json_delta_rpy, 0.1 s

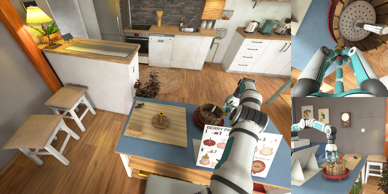R 728 -327 172, -1 -1 -100, 99 -17 -1, 10, tips 0 -13 145, 12 -4 145, 8 10 146, -7 10 145, -12 -4 146. Base. Camera 25 200 877, 71 13 -69, 18 -98 0

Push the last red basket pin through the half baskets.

{"arm": {"position": {"x": 0.6, "y": 0.2, "z": -4.2}, "grip": 0.00}}
